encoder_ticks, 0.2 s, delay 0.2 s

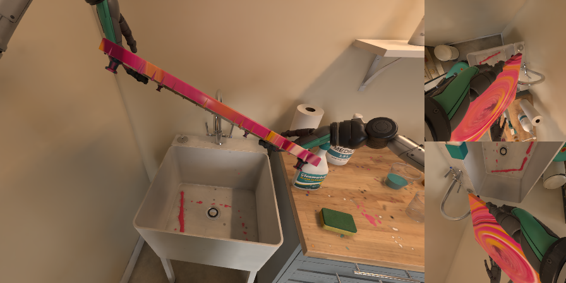R joints 27 65 -28 106 119 -43 141, 530 -190 389, 61 74 26, -4 36 -93, 15, tips 69 88 87, 30 114 118, 5 122 125, -19 114 119, -42 98 103. L joints 91 32 -48 75 77 -107 145, 576 145 568, 40 -75 -53, -1 -58 82, 16, tips 69 -87 87, 30 -114 118, 6 -122 125, -19 -115 119, -43 -98 103. Torso joints 443. Base. Head 0 38. Camera 88 0 665, 79 0 -62, 0 -100 0
2358,2793,1729,3249,3404,1554,3653,15,69,88,87,30,114,118,5,122,125,-19,114,119,-42,98,103,3082,2416,1505,2904,2928,830,3700,16,69,-87,87,30,-114,118,6,-122,125,-19,-115,119,-43,-98,103,443,0,0,2048,2047,2480

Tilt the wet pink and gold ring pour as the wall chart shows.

2361,2793,1728,3249,3403,1553,3656,14,69,88,87,30,114,118,6,120,125,-19,114,119,-43,96,103,3077,2423,1508,2918,2928,833,3703,15,69,-87,87,30,-114,118,6,-119,126,-19,-115,119,-42,-97,103,443,0,0,2048,2047,2480
